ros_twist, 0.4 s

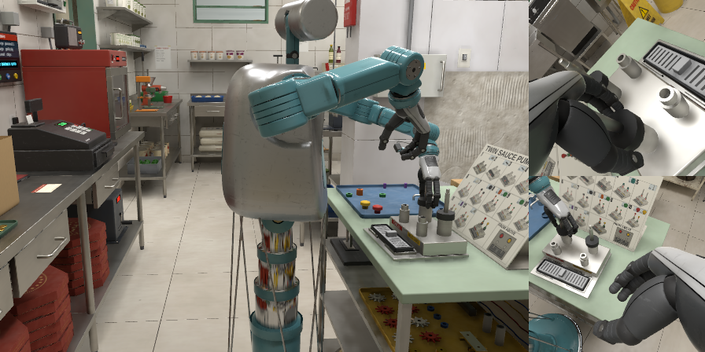R 258 -323 334, -35 43 -83, 94 13 -33, 40, tips 15 19 125, 21 74 125, 4 74 125. L 460 -1 116, 1 5 -100, -2 100 5, 56, tips 15 -11 124, 24 -83 125, 6 -81 125. Base. Camera -53 -1414 529, 1 97 -23, 100 -1 0

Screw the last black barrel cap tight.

right_twist: {linear: {x: 0.000, y: 0.000, z: 0.000}, angular: {x: 0.00, y: 0.00, z: 0.00}}
right_gripper: {position: 0.040}
right_thumb: {thumb_x: 0.000, thumb_y: 0.000, thumb_z: 0.000}
right_index: {index_x: 0.000, index_y: 0.000, index_z: 0.000}
right_middle: {middle_x: 0.000, middle_y: 0.000, middle_z: 0.000}
left_twist: {linear: {x: -0.004, y: -0.002, z: -0.002}, angular: {x: 0.00, y: -0.03, z: 1.59}}
left_gripper: {position: 0.055}
left_thumb: {thumb_x: 0.000, thumb_y: -0.002, thumb_z: 0.000}
left_index: {index_x: 0.002, index_y: 0.003, index_z: 0.001}
left_middle: {middle_x: 0.000, middle_y: 0.000, middle_z: 0.000}
cmd_vel: {linear: {x: 0.000, y: 0.000}, angular: {z: 0.000}}
